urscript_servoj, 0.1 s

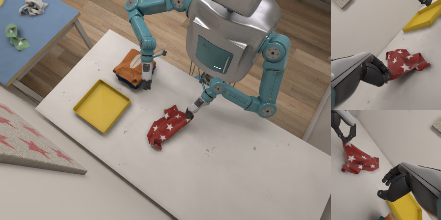R joints 34 63 -41 136 39 -60 37, 431 -200 143, 15 8 -98, 88 45 17, 26, tips 15 26 124, 21 68 126, 4 68 125. L joints 30 28 -57 131 -5 -86 53, 422 71 89, 23 -5 -97, -95 19 -24, 0, tips 15 -46 121, 20 -54 125, 4 -55 124. Torso joints 309. Base. Camera 777 235 1196, -25 -24 -94, -61 79 -5
servoj([0.5959, 1.1037, -0.7127, 2.3790, 0.6829, -1.0507, 0.6511]) # right
rq_move(185) # right
set_thumb([0.015, 0.026, 0.124]) # right
set_index([0.021, 0.068, 0.126]) # right
set_middle([0.004, 0.068, 0.125]) # right
servoj([0.5198, 0.4859, -0.9966, 2.2876, -0.0900, -1.5009, 0.9246]) # left
rq_move(255) # left
set_thumb([0.015, -0.046, 0.121]) # left
set_index([0.020, -0.054, 0.125]) # left
set_middle([0.004, -0.055, 0.124]) # left
set_torso([0.309])
set_base([0.000, 0.000, 0.0000])

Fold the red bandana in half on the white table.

servoj([0.5983, 1.1032, -0.7123, 2.3808, 0.6838, -1.0545, 0.6517]) # right
set_index([0.021, 0.067, 0.125]) # right
set_middle([0.004, 0.067, 0.125]) # right
servoj([0.5230, 0.5904, -0.9667, 2.3299, -0.0007, -1.4375, 0.9187]) # left
rq_move(254) # left
set_thumb([0.017, -0.056, 0.117]) # left
set_index([0.020, -0.044, 0.121]) # left
set_middle([0.004, -0.050, 0.122]) # left
